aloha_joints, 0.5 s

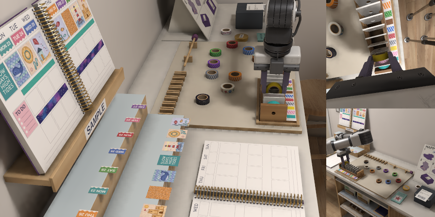R joints 36 103 -102 132 -89 81 -5, 557 133 90, 2 -14 -99, -99 -17 0, 42. Torso joints 648. Camera 442 1105 647, 35 -77 -53, -93 -37 -8
[0.631, 1.790, -1.789, 2.312, -1.562, 1.406, -0.082, 0.38, 0.648]

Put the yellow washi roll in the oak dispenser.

[0.723, 1.750, -1.774, 2.338, -1.588, 1.327, -0.135, 0.36, 0.648]
